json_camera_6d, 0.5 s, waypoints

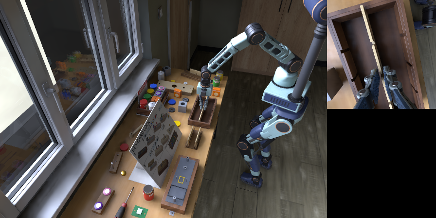R 276 -15 1742, 4 76 65, 95 18 -27, 12. Base. Camera 1214, -3 -75 -66
{"arm": {"position": [0.276, -0.015, 1.742], "rotation": [0.324, -0.627, 0.708, 0.945, 0.182, -0.271], "gripper": 0.012}, "base": [0.000, 0.000, 0.000]}

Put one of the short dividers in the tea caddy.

{"arm": {"position": [0.276, -0.035, 1.733], "rotation": [0.316, -0.634, 0.706, 0.948, 0.180, -0.262], "gripper": 0.014}, "base": [0.000, 0.000, 0.000]}
